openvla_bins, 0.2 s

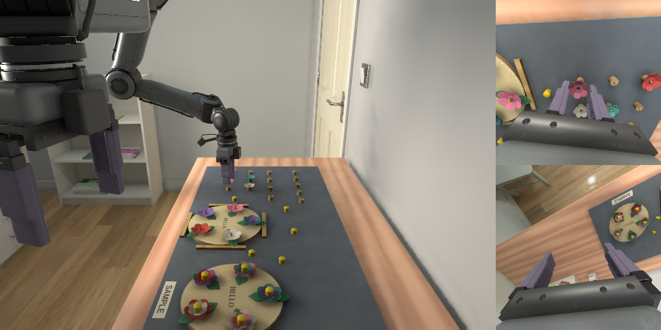R -173 39 335, 1 93 37, 30 -36 89, 94. L -69 45 1163, 1 93 36, 26 -36 90, 35. Base. Camera 530, -1 -93 -37

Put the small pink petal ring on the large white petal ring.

128 128 128 128 128 128 255 129 129 109 128 128 128 94 128 128 128
